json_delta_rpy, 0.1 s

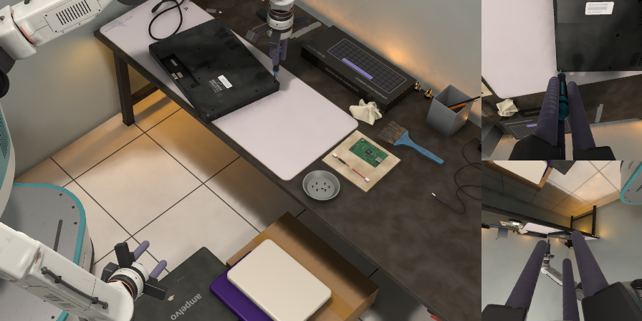R 473 -185 160, 22 79 -57, -70 -28 -66, 48. L 761 485 128, 0 0 -100, -72 70 0, 17. Camera 648 -1043 1582, 1 62 -78, 100 2 3

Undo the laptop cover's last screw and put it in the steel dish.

{"left": {"grip": 0.00}}
